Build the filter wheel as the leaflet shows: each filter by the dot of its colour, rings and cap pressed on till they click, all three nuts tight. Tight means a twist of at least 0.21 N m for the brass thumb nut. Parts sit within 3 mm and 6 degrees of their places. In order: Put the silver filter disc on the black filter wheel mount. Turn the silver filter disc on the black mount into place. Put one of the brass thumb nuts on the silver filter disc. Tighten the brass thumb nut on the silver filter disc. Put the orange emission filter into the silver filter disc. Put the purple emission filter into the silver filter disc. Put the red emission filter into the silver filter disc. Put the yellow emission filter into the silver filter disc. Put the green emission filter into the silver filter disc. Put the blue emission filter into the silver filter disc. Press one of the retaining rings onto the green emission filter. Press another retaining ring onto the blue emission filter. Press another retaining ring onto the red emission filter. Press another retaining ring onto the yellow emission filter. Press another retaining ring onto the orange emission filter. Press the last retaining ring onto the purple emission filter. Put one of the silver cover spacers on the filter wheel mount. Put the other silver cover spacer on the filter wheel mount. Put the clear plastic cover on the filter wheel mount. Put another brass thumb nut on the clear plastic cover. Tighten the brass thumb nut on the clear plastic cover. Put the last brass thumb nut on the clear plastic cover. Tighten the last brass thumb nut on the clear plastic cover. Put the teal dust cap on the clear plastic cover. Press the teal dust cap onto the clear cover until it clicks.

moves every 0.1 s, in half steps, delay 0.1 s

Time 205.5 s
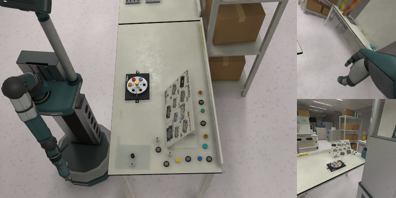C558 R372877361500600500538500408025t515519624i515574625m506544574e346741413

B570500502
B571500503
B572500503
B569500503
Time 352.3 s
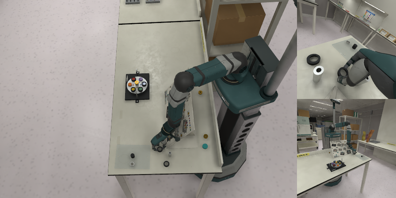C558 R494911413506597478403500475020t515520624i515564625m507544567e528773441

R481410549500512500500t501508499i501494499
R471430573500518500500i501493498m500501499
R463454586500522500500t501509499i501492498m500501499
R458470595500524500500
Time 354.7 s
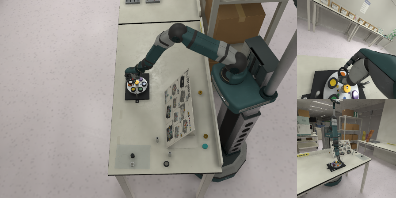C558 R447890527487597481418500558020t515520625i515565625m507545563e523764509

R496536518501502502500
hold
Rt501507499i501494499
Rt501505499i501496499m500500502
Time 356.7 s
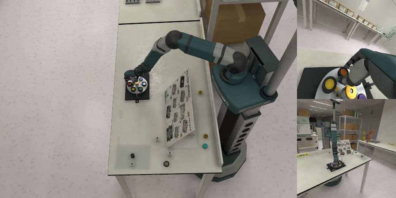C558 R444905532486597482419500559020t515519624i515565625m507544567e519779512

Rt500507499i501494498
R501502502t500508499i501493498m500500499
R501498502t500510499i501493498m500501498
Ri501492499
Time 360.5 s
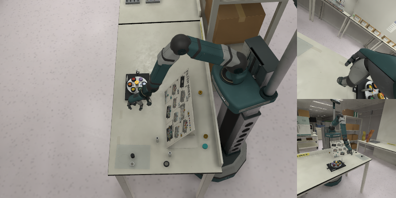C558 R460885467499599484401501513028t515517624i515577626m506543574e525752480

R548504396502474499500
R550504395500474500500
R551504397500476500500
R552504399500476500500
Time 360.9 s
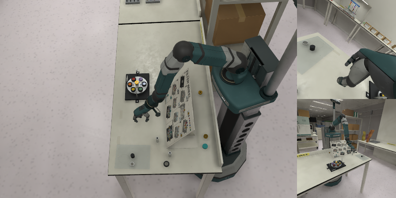C558 R471886444502599486400501493028t515517624i515577626m506543574e528751465

R555502400502474499500
R558502401502472499500
R559500400503472501500
R560500401504470503500
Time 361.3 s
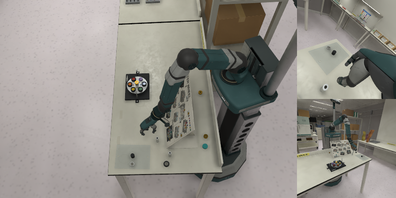C558 R481886426505599488403502476028t515517624i515577626m506543574e531751456

R563498402504468503500
R566498403505466504500
R566502403505464504500
R563514407505466504500
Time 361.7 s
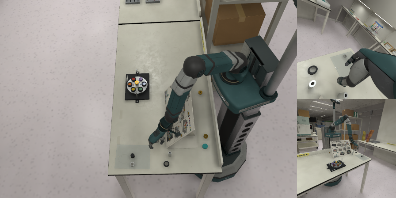C558 R495886404504600493413500450028t515517624i515577626m506543574e539750442

R558530414505470504500
R544560438504478503500
R527582462501486502500
R513560482
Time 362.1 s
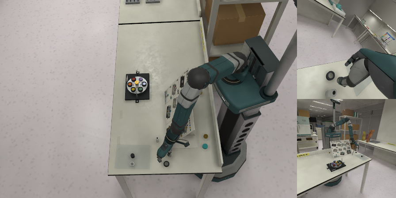C558 R503897391503600497423500436028t515517624i515577626m506543574e541761431

R506524494
hold
hold
hold
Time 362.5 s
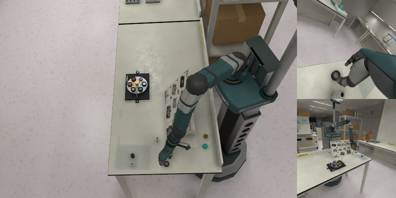C558 R504900390503600496423500436028t515517624i515577626m506543574e540763430

hold
hold
hold
hold
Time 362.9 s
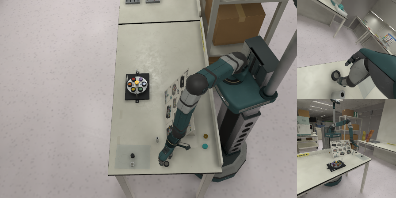C558 R504900390503600496423500436028t515517624i515577626m506543574e540763430

R503526501
R505552502
R504554500
R500538500
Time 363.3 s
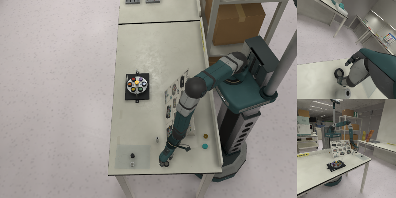C558 R505907390503600496423500436028t515517624i515577626m506543574e539768429

R500524500
R501518502
R500510500
hold
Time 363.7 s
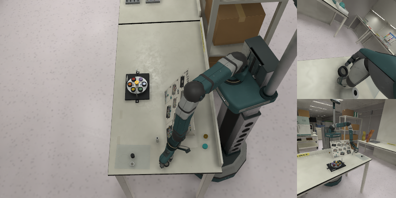C558 R505912390503600496423500436028t515517624i515576626m506543574e538774427

hold
Rt500505501i500495500
hold
Rt500505500
Rt500506500i500494500
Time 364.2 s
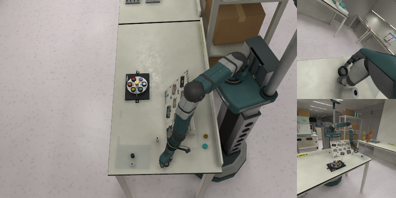C558 R505912390503600496423500436025t515519625i516573626m506543574e538774427

Rt500506500i500495500
Rt500505500i500494500
Rt500506500i500494500
Rt500504499i500497499
Rt500508498i500493498m500500499
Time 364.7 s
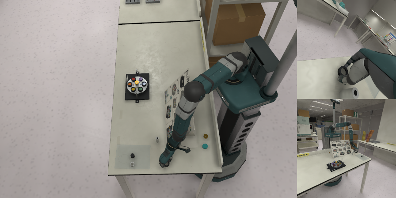C558 R505912390503600496423500436019t515522625i515569626m506543574e538774427

Rt500510497i501491497m500500497
Rt500510498i501492498
Rm500500497
Rm500500497
Rm500500497
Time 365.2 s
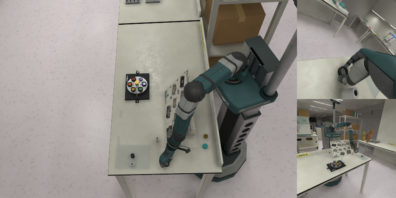C558 R505912390503600496423500436018t515523624i515567625m506543571e538774427

hold
R499494503m500500497
R498458508
R494418519500502500500
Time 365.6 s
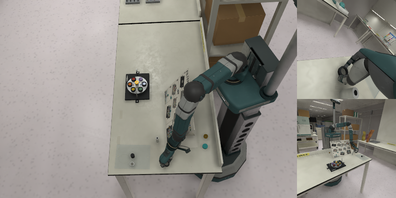C558 R505912390503600496423500436018t515523624i515568625m506543568e538774427

R488410550500510500500i501492498m500500497
R479430579500516500500
R473450597502520499500
R470462605502522499500t501509498m500501498
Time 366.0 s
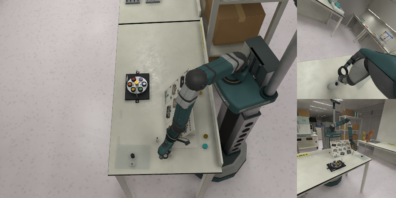C558 R502895402502600496418499442018t515523624i515568625m506543564e538755438

R471466609502524499500
R469468610502526499500
R469470610502526499500
R470472612502526499500
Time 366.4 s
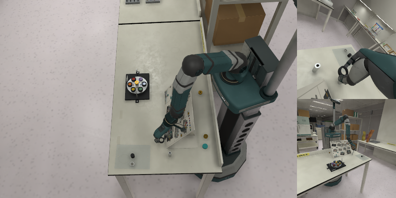C558 R497888421502600496410500456018t515523624i515568625m506544563e536749448

R471472614502528499500
R471474614500528500500
R470478616500528500500
R471482618500528500500
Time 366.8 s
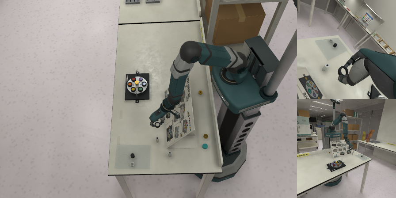C558 R492882443502600495403500474018t515523624i515568625m506544562e534743462

R473484617501530502500
R475486618501530502500
R474488619501528502500
R474488619503528501500
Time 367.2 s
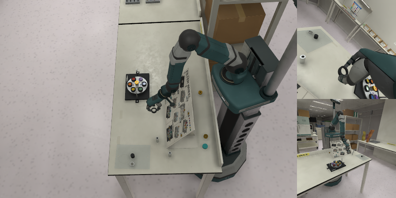C558 R487879467500600495400500495018t515523624i515568625m506544562e534740477

R474490619502528499500
R475492621500528500500
R475496621501528502500
R474500619501526502500
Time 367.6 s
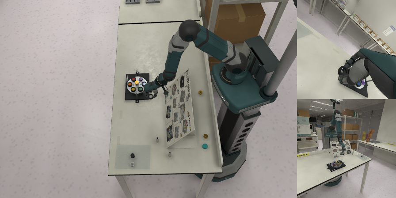C558 R482877490499600495401500515018t515523624i515568625m506544562e534739490

R471510618502524499500
R467518616502522499500
R464530610500520500500
R460538606501520502500
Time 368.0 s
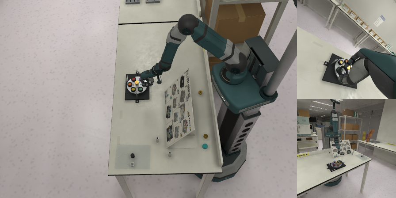C558 R475879517498600496406500535018t515523624i515568625m506544562e533745505

R457546601500516500500
R458554594500514500500
R463570579500512500500
R473576560501508502500
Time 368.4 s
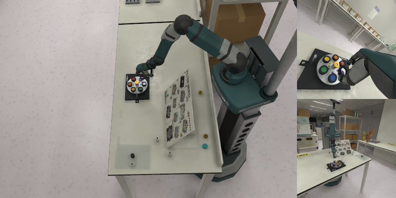C558 R468888534499600496410501544018t515523624i515568625m506544562e529754513

R486554533
R495522512
hold
hold
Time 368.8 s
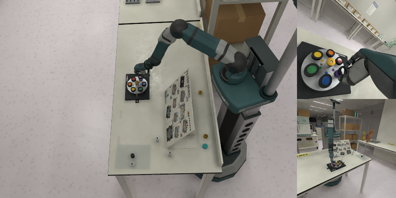C558 R464898542498600496412500548018t515523624i515568625m506544562e526766518

R500500500500500500500
hold
hold
R499508498
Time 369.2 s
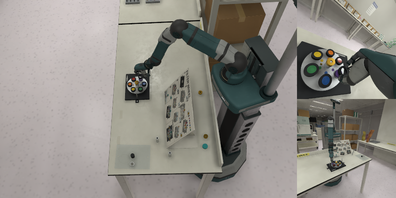C558 R464898542498600496412500548018t515523624i515568625m506544562e526766518

R498518496
R498522496t502509499m500501500
R497520499
R498516501
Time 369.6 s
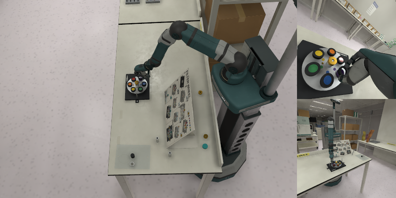C558 R464901542498600496412500548018t515523624i515568625m506545562e525768518

R500514500
R500512500
R500510500
R500508500
